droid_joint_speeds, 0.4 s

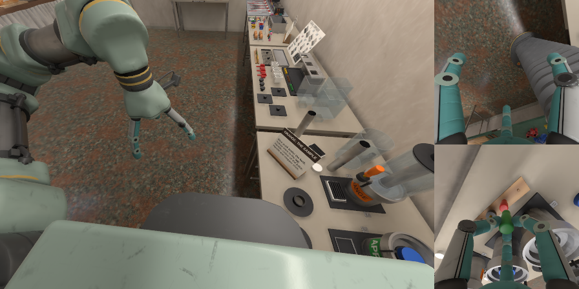R joints -66 46 74 77 -141 107 -8, -28 -742 967, 0 0 -100, -17 99 0, 17, tips 0 -18 145, 14 9 146, -13 8 146. L joints 99 44 -71 132 -115 131 -46, 337 182 1222, 0 0 -100, 0 -100 0, 142, tips 0 82 147, 71 -41 147, -71 -41 147. Torso joints 500. Base. Camera 94 6 1526, 59 6 -81, 10 -100 0

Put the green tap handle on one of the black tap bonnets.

[0.12, 0.39, -0.10, -0.01, -0.01, 0.15, -0.20, 0.72, 0.000, 0.000, 0.000, 0.000, 0.000, 0.000, 0.000, 0.000, 0.000, 0.01, 0.01, 0.01, 0.01, 0.01, 0.00, 0.00, 0.00, 0.000, 0.000, 0.000, 0.000, 0.000, 0.000, 0.000, 0.000, 0.000, -0.003, 0.000, 0.000, 0.000]
